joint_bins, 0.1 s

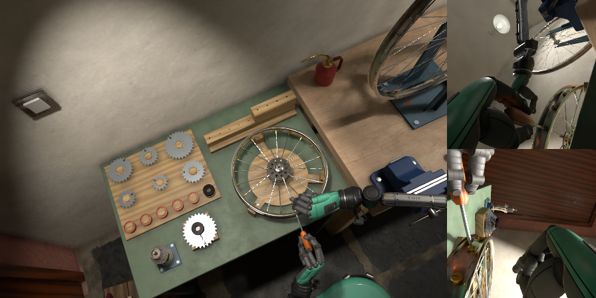R joints 51 47 -72 98 -25 9 25, 554 -23 147, 83 36 -42, -25 92 31, 0, tips 21 44 80, 18 46 124, 6 44 75, -10 40 66, -23 39 60. L joints 12 21 -54 69 18 68 -50, 442 6 56, 93 -29 21, 35 60 -72, 11, tips 15 -32 124, 24 -58 125, 6 -58 125, -10 -43 56, -22 -41 51. Torso joints 331. Base. Camera 387 207 1181, 39 -13 -91, -54 -83 -11

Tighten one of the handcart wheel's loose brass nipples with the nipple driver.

128 128 128 128 128 128 128 0 128 128 128 128 128 128 128 128 128 128 128 128 128 128 128 123 138 132 148 119 98 105 0 128 128 128 128 128 128 128 128 128 128 128 128 128 128 128 128 128 128 128
